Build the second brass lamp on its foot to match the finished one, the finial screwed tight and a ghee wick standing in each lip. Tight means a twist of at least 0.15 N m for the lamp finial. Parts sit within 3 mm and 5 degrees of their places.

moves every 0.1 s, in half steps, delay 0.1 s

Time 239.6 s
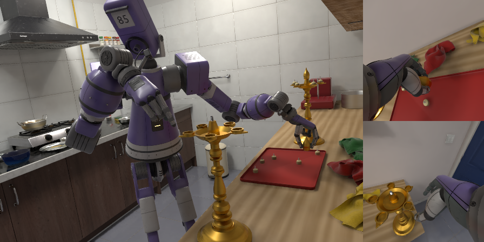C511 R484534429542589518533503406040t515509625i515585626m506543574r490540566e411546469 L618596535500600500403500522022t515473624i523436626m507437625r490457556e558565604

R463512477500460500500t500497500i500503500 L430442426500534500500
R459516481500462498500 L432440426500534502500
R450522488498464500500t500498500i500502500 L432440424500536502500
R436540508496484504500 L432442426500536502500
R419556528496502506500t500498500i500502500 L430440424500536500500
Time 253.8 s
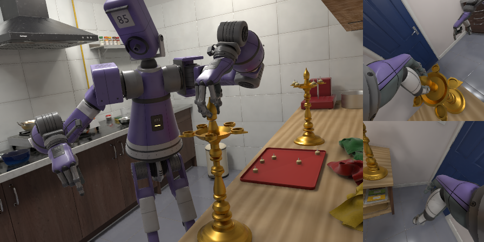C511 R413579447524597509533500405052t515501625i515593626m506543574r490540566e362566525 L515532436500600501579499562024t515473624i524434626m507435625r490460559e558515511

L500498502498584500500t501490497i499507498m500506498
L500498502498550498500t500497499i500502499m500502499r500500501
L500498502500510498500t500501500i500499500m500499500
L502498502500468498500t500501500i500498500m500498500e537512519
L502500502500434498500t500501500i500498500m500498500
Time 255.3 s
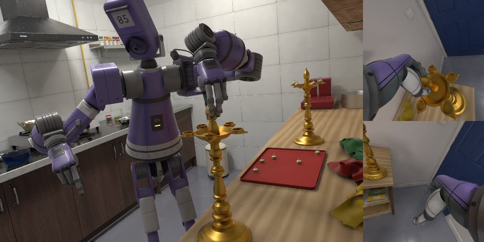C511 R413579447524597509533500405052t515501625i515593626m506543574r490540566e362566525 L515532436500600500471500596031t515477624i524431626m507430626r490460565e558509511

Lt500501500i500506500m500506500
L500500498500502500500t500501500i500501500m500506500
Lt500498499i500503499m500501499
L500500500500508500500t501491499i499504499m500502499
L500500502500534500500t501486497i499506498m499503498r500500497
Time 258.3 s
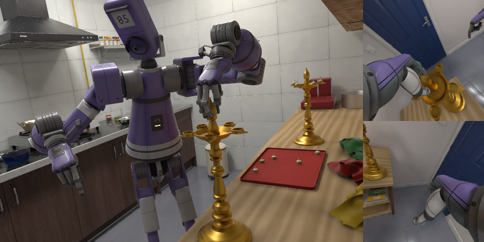C511 R413579447524597509533500405052t515501625i515593626m506543574r490540566e362566525 L516533436501600501535499594034t514478625i523429626m506429626r490458559e563512515

L498500498498384500500m500501500r500501505e471466475
L498498498498386498500r500501504
L500498500498396498500r500501503
L500498500500414498500t501496500i500501501m500504500e445466466
L500500500500450498500t500494500i500503501m500506500r500500501
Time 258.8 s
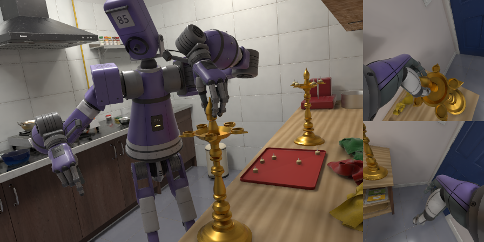C511 R413579447524597509533500405052t515501625i515593626m506543574r490540566e362566525 L516532436499600500442500581034t515478625i523429625m506429626r490460565e552504507

hold
Lt500499500i500506500m500506500
Li500506500m500506500
L500502500500502500500i500506499m500501499
L500502500500508500500t501493499i500502499m500502499
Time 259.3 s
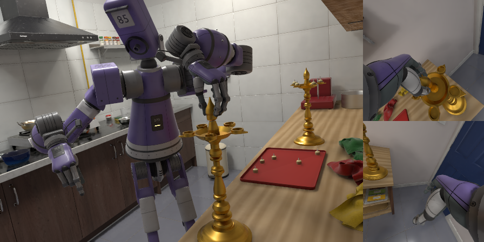C511 R413579447524597509533500405052t515501625i515593626m506543574r490540566e362566525 L516532436500600500431500572027t514477625i523435626m507437626r490460566e551503506

L498500500502534500500t501487497i500503499m500504498r500500498e526500517
L498500500502566500500t502483496i499505499m500506498r500500497
L500500500500592502500t501487497i499505499
L500500500500606502500i499506498r500500497
L500500500500610502500t500487497m499507498r500500497e543524537
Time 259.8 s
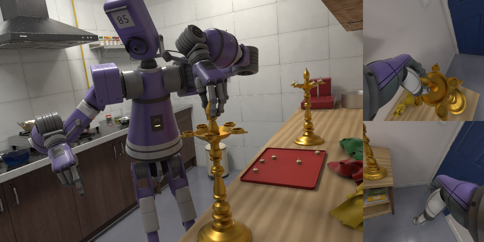C511 R413579447524597508533500405052t515501625i515593626m506543574r490540566e362566525 L516533436500600501476499597024t516474625i524435626m507436626r490460563e561506514

L498500502500612502500t500485496i499508497m499508497
L500498502500614502500i499508498r500500497
L500498502500614502500
L500498502500614502500r500499497
L500498502502612502500
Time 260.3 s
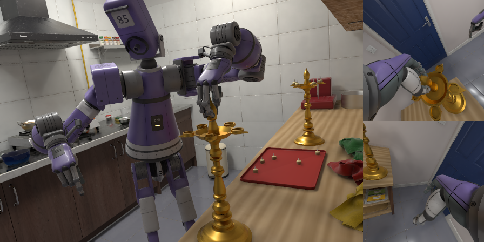C511 R413579447524597509533500405052t515501625i515593626m506543574r490540566e362566525 L515533436501600500570500572023t515473624i524434626m506436626r490460559e561512513

L500498502502602502500
L500498504500586500500t500490497i499507498m500507497r500499499
L500498504500550500500t500496499i500502499m500502499r500500501
L500498504500512498500t501500500i500499500m500499500
L502498502500468498500t501501500i500498500r500501501
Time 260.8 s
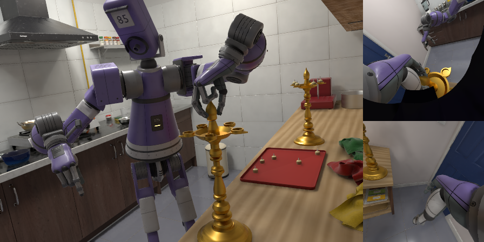C511 R413579447524597509533500405052t515501625i515593626m506543574r490540566e362566525 L515533436499600500599501511024t515474624i524434625m506435626r490458558e547509503

L502500502500436498500t501501500i500498500m500498500e567516542
L502500502500408498500t501502500i500497500m500498500
L502500502500390500500t500503500i500496500m500497500
L500500500498384500500t500502500m500497499
L498500500498384500500
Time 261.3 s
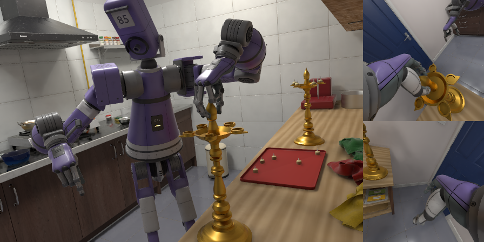C511 R413579447524597509533500405052t515501625i515593626m506543574r490540566e362566525 L516533436501600501569499573032t515477624i524429626m506431626r490459558e563510515

L498500500498386500500m500498500r500500503
L498500500498386500500i500501500m500499500r500501505
L498500500498384500500r500501506e467466475
L500498500498388500500
L500498500498398498500r500500503
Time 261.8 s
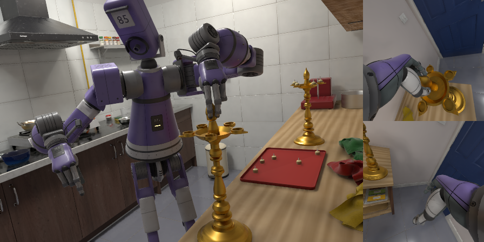C511 R413579447524597508533500405052t515501625i515593626m506543574r490540566e362566525 L516533436500600501473499596033t515477624i524429626m506429625r490460564e558503512

L500502500500416498500t500497500i500504500m501503500
L498500500500452498500t500495500i500506500m501505500
Lt500499500i500506500m500505500
Lt500501500i500506500m500505500
Li500501500m500505500
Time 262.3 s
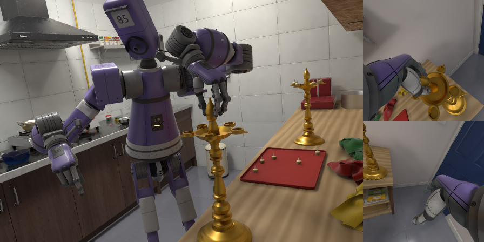C511 R413579447524597509533500405052t515501625i515593626m506543574r490540566e362566525 L515532436500600500431500572028t515476625i524434626m507433625r490460566e551501507

L500500500500502500500m500505500
L500500500500508500500m500506500
L500500500500534500500t501494499i499506499m500502499e526500517
L498502500502566500500t501488497i499508498m500504497r500499498
L498502502502592502500t501485497i499509498m500504497r500500497
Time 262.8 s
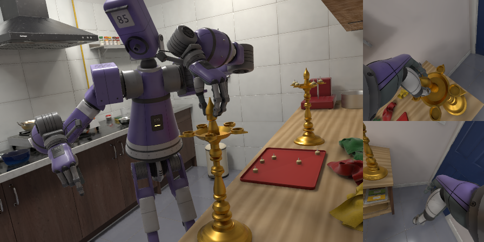C511 R413579447524597509533500405052t515501625i515593626m506543574r490540566e362566525 L516533436500600500444500583025t515477624i524436626m506437626r490460566e555502510

L498500502500606502500m500506497
L498500502500612502500t501487497i498509497m499507497r500500497e545526537
L498500502500614502500i498510497r500500497
L498500502500614502500
L500498504500614502500r500500497
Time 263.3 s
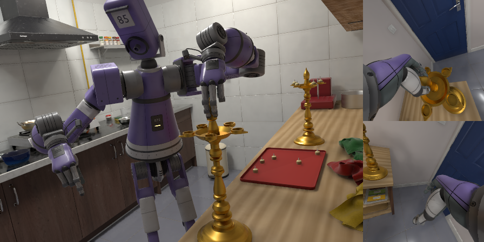C511 R413579447524597509533500405052t515501625i515593626m506543574r490540566e362566525 L515533436500600500535500594023t515474624i524435626m506437625r490460561e564509516

L500498504502616502500
L500498504502612500500
L500498504500600500500t500488497r500499498
L500498506500582502500
L502498506502548502500
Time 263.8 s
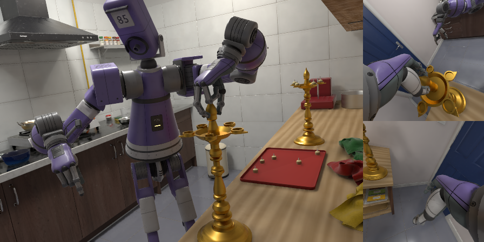C511 R413579447524597509533500405052t515501625i515593626m506543574r490540566e362566525 L515533436500600499597500524023t514474624i524435626m505436625r490459558e550509505

L502498504502518500500r500499499
hold
L502498504500500498500
Lt503488497r500499499
hold
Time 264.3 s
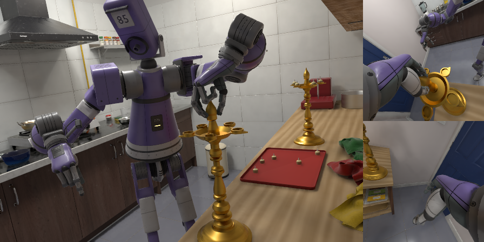C511 R413579447524597509533500405052t515501625i515593626m506543574r490540566e362566525 L515533436499600500600501509023t513474624i524436626m505436625r490458556e547508503

Lt503491498i499508498m500506498
Lt501497499i500503499m500502499
L504498504502492498500t500501500i500499500m500499500r500501501
L504498504502464498500t500501500i500498500m500499500e539508523
L504500502500434500500t500502500i500498500m500498500
L504500502500408500500t500502500i500498500m500498500
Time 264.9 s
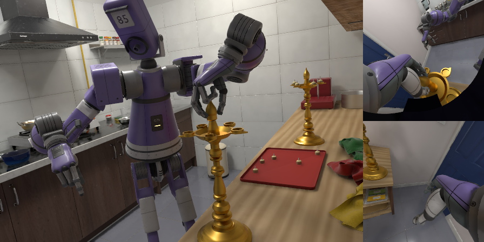C511 R413579447524597509533500405052t515501625i515593626m506543574r490540566e362566525 L515533436500600500598500519027t513475624i525434626m505434625r490458556e550509505

L502502500500392500500t500503500i499497500m500498499e568502556
L500500500500386500500t500501500
L498500502498384502500i499499499
L498500500498384502500t500499500
L498498500498386500500t501499500i500498499m500499500r500501502
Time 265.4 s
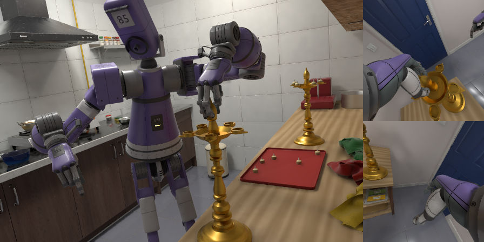C511 R413579447524597509533500405052t515501625i515593626m506543574r490540566e362566525 L516533437500600501533499594032t513478624i524430626m505431625r490458557e564507517

L500498500498386500500i500498500m500498500r500501505
L500498500498388500500t502500500i500499500r500501505e449464460
L500498498500398498500m501499500r500501506
L500498500500416498500t501498500i500502500m501502500r500501505
L498500500500450498500t501496500i500504500m501504500
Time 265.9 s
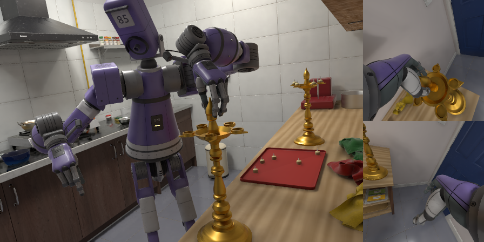C511 R413579447524597509533500405052t515501625i515593626m506543574r490540566e362566525 L516533436499600500441500581033t514477624i524428625m506429625r490460563e553500508

Lt501501500i500504500r500500502
Li500504500m500504500
L502500500502502500500i500504500m500504500
L500500500502504500500i500504500m500504500
L500500500500508500500i500502500m500504500
